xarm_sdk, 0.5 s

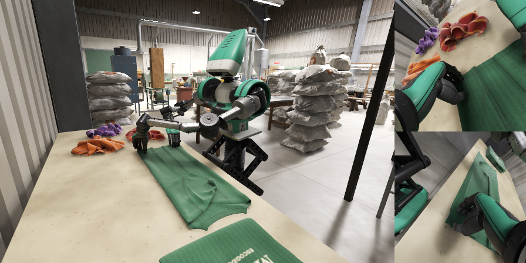R 364 -103 841, 0 -1 -100, 0 100 -1, 30, tips 15 24 125, 21 69 125, 4 70 125, -13 70 121, -28 72 109. L 558 -102 840, -1 0 -100, 0 100 0, 30, tips 15 -24 124, 21 -69 126, 4 -69 125, -13 -70 121, -28 -72 109. Base. Camera 796 945 1268, -47 -83 -29, -87 49 1
right.set_servo_cartesian([363.6, -103.4, 840.6, -179.7, 0.2, 179.9])
right.set_gripper_position(269)
right.move_thumb(15.0, 24.2, 124.6)
right.move_index(20.8, 69.5, 125.1)
right.move_middle(3.8, 69.7, 125.0)
right.move_ring(-12.7, 70.0, 121.3)
right.move_little(-27.9, 71.6, 109.0)
left.set_servo_cartesian([558.1, -102.3, 840.4, 179.9, -0.3, -179.8])
left.set_gripper_position(267)
left.move_thumb(14.9, -24.0, 124.4)
left.move_index(20.9, -69.1, 125.6)
left.move_middle(4.0, -69.3, 125.4)
left.move_ring(-12.8, -69.6, 121.2)
left.move_little(-27.6, -72.0, 108.9)
base.move(0.0, 0.0, 0.0)

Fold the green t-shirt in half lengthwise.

right.set_servo_cartesian([364.1, -103.3, 831.9, -179.7, 0.3, 179.9])
right.move_thumb(15.1, 23.8, 123.9)
right.move_index(20.8, 68.9, 124.9)
right.move_middle(3.7, 69.5, 125.1)
right.move_ring(-12.7, 69.9, 121.3)
right.move_little(-27.9, 72.0, 108.9)
left.set_servo_cartesian([557.4, -101.8, 832.7, 179.7, 0.0, -180.2])
left.move_thumb(14.5, -24.7, 124.9)
left.move_index(20.9, -68.8, 125.3)
left.move_middle(3.7, -69.9, 125.3)
left.move_little(-27.6, -72.4, 108.9)
base.move(0.0, -0.1, 0.0)
